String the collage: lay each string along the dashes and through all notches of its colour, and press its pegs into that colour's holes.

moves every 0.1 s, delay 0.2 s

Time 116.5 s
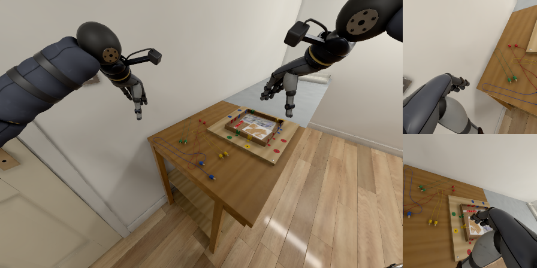C537 R554544344500600500480500598096t515488623i521606624m504606625r487607622l472604602e615506262 L445555358500600500521500402096t515512623i521394624m504394625r487393622l472396602e394541286 E489537

hold
E492500
E470500
E439500
E406500
E379500
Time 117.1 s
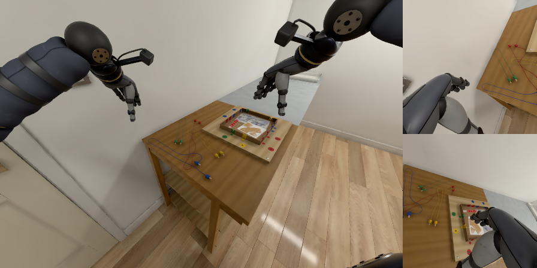C537 R546544347500600500473500596096t515488623i521606624m504606625r487607622l472604602e612506270 L436555354500600500527500404096t515512623i521394624m504394625r487393622l472396602e391541278 E485537

E361500
E354500
E359500
E375500
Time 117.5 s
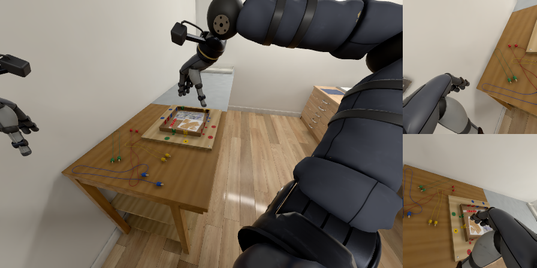C537 R480544355500600500429500570096t515488623i521606624m504606625r487607622l472604602e576506321 L382555306500600500572500430096t515512623i521394624m504394625r487393622l472396602e380541218 E455537

E401500
E435500
hold
hold
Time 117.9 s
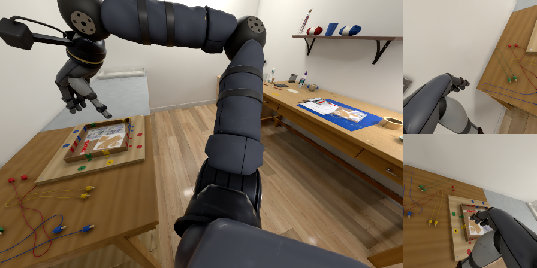C537 R419544328500600500403500525096t515488623i521606624m504606625r487607622l472604602e519506347 L359555236500600500597500476096t515512623i521394624m504394625r487393622l472396602e401541159 E425537

hold
hold
hold
hold
hold
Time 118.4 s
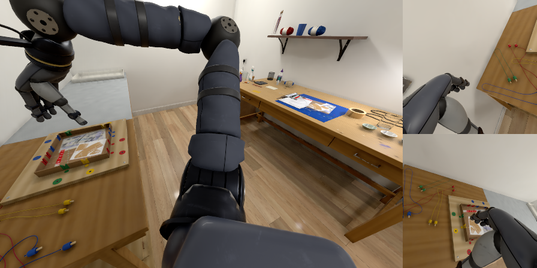C537 R411544321500600500401500517096t515488623i521606624m504606625r487607622l472604602e509506348 L358555225500600500599500483096t515512623i521394624m504394625r487393622l472396602e407541152 E420537

Lm500502500
Li498500500m500519499r500511501l500502501
Li496500500m500544485r500542494l502524507
Li495500500m501554462r502563467l506554496
Lm502539457r503549448l507560468
Li498500500m502516470r502521458l505537455
Lm501504488l501510466
